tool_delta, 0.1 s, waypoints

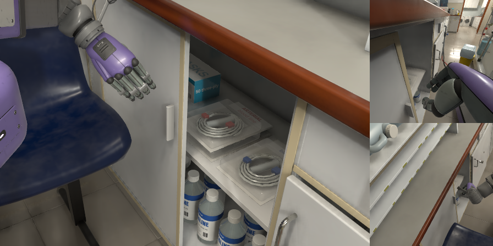R -74 418 755, 50 82 29, 51 0 -86, 21, tips 15 29 122, 21 66 123, 4 66 122, -12 66 120, -28 68 108. Camera 1123, 2 57 82, 100 -3 0

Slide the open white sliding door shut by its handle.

R487501518500499499499t500500500i500499500m500500500r500501500l500500500
